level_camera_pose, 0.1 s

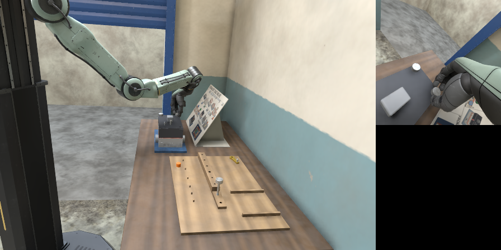R -31 403 1382, 0 100 0, -45 0 89, 23, tips 20 34 148, 31 76 150, 8 77 150, -13 48 79. Base. Camera 1343, 2 32 95, 100 -7 0
R492601596500600500455500589023t500500500i500500500m500500500r500500500 B500500500

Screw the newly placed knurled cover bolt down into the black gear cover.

R492601596500600500455500589016t500503500i500495500m500495500
